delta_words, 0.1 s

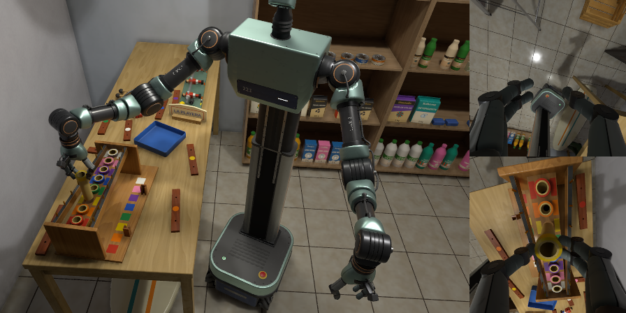R -499 961 925, 0 100 0, -98 0 20, 33, tips 0 -26 145, 12 24 147, -12 25 147. L 373 969 505, 1 100 0, -98 1 -19, 45, tips 0 31 145, 12 -30 146, -12 -31 147. Base. Camera 1260, 4 67 74, 100 -5 0

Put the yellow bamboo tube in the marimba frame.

R down 1 close 15t500510497i500492498m500492498 L right 0 open 1t500500500i500500500m500500500 B500500500
